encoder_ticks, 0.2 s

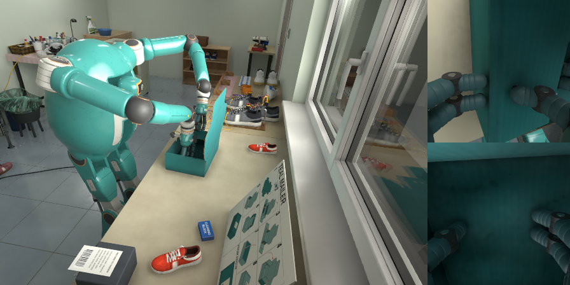R joints 85 20 -92 84 81 -69 -10, 400 42 779, 0 1 -100, -6 100 1, 72, tips 0 -45 145, 12 44 146, -12 44 146. L joints 87 75 -105 114 -80 36 -40, 397 208 846, 6 -38 -92, 4 -92 38, 23, tips 0 20 127, 12 -20 130, -12 -20 130. Torso joints 485. Base. Camera 800 -933 1476, -23 84 -49, 95 30 6
3021,2272,998,2999,2967,1269,1934,72,0,-45,145,12,44,146,-12,44,146,3042,2901,848,3346,1133,2458,1589,23,0,20,127,12,-20,130,-12,-20,130,485,0,0,2048

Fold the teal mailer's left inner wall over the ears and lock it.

3012,2265,991,2987,2962,1276,1930,74,0,-42,146,12,47,148,-12,48,148,3092,2857,794,3362,954,2471,1770,27,0,25,132,12,-19,130,-12,-21,130,484,0,0,2048
